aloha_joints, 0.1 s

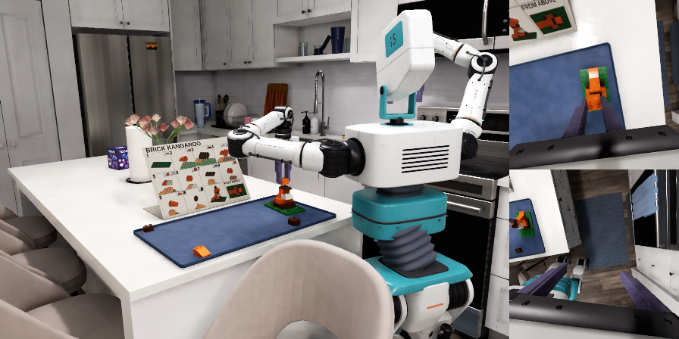R joints -14 147 50 77 144 -115 34, 356 -261 422, 0 0 -100, 0 -100 0, 128. L joints 97 47 -80 101 -82 104 70, 456 224 127, 0 0 -100, 24 -97 0, 30. Torso joints 368. Base. Camera -1009 858 527, 92 -32 -22, -34 -94 -2
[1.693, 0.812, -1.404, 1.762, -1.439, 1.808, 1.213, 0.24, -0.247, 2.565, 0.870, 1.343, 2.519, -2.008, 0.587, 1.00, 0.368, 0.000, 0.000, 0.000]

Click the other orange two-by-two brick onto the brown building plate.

[1.688, 0.798, -1.402, 1.755, -1.439, 1.801, 1.208, 0.16, -0.247, 2.564, 0.870, 1.344, 2.519, -2.007, 0.587, 1.00, 0.368, 0.000, 0.000, 0.000]
